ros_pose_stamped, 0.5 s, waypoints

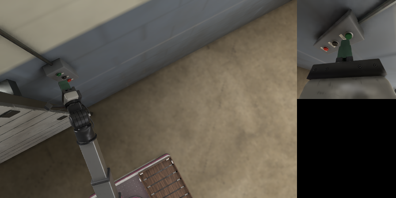R 125 945 1286, -1 98 -17, 47 16 87, 0. Camera 369 610 2248, 6 10 -99, 88 -47 1
pose: {position: {x: 0.1249, y: 0.9448, z: 1.2863}, orientation: {x: -0.179, y: -0.745, z: -0.623, w: 0.159}}
gripper: {position: 0.0000}

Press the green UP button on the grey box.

pose: {position: {x: 0.1272, y: 0.9857, z: 1.2854}, orientation: {x: -0.180, y: -0.745, z: -0.623, w: 0.159}}
